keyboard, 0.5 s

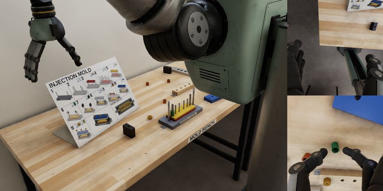R 424 611 1400, -3 100 -4, -55 -5 -83, 31, tips 0 -25 145, 23 102 129, 0 24 146, -23 101 130. L -271 242 687, 0 100 0, 72 0 69, 126, tips 0 76 145, 23 -74 147, 0 -74 147, -23 -74 147. Base. Camera 655, -2 45 89, 100 4 0

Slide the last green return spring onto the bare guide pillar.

R> f15 x1
